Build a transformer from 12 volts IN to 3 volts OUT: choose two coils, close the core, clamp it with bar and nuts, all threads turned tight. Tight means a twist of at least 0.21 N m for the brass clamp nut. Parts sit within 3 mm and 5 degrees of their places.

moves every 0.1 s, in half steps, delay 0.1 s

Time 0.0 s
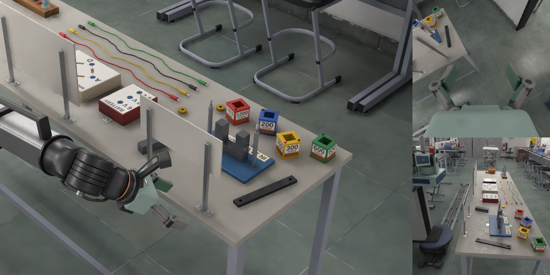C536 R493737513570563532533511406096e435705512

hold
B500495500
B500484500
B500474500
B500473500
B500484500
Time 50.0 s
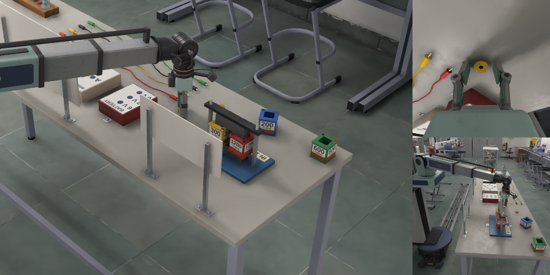C536 R492809711500600500512500401048e470749698

R500500500500500500460
R500500500500500500460
R500500500500500500460
R500500500500500500460
R500500500500500500473
hold
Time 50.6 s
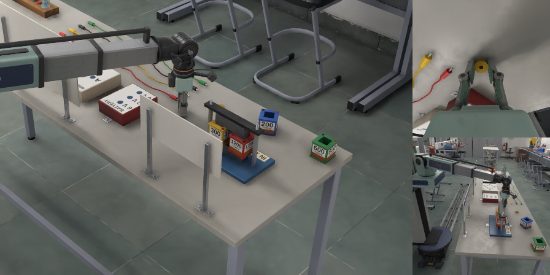C536 R492809711500600500512500401027e470750698

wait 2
R500474500
R502444498
R505408489500502500500
R511386478
R519374463
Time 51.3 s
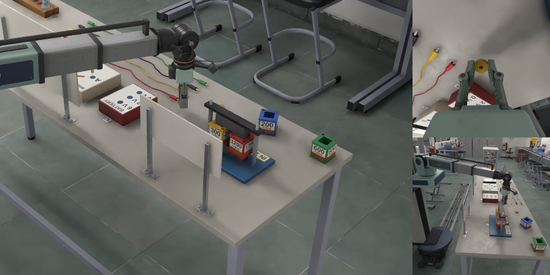C536 R492799710500600500512500401027e470743698

R529372446500504500500
R538384424500506500500
R548398407498506500500
R554418394498506500500
R559434385498508500500
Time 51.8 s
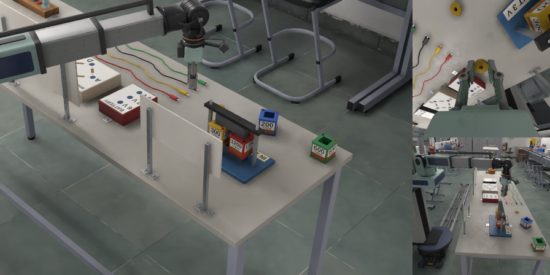C536 R499775697500600501509500400027e476720687

R559452385500508500500
R556468391500508500500
R543490415
R530508441
R516514470
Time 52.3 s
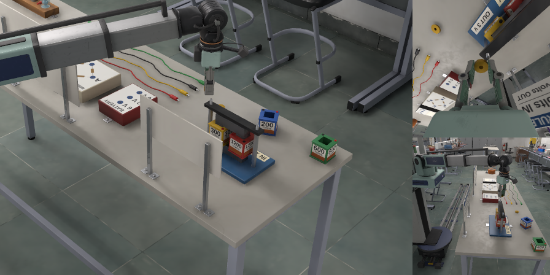C536 R512765672500600501503501400027e487711666

hold
R501502496500502500500
hold
R500500500
hold
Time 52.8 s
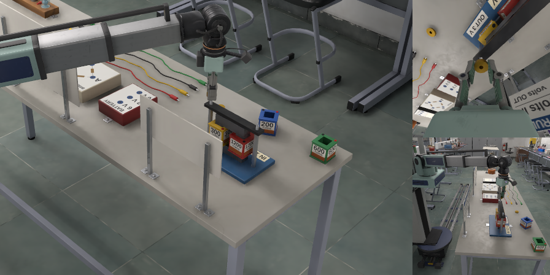C536 R513766670500600500502500400027e489712663

hold
R500502500
R500506500
R500508500
R500510500
R500510500
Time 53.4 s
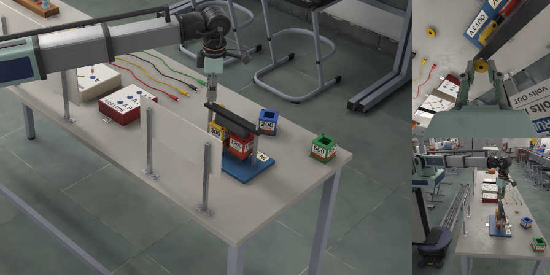C536 R513767670500600500502500400027e489713663

R500512500
R500512500
R500512500
R500512500
R500512500
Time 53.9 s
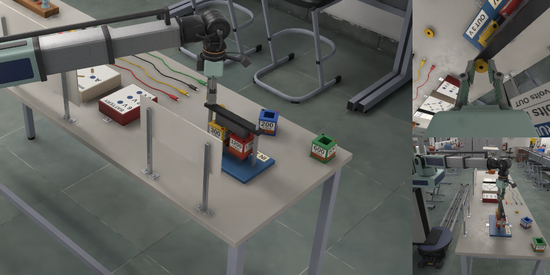C536 R513770670500600500502500400027e489715663

R500512500
R500508500
hold
hold
R502504500500548500500
R502504500500596500500
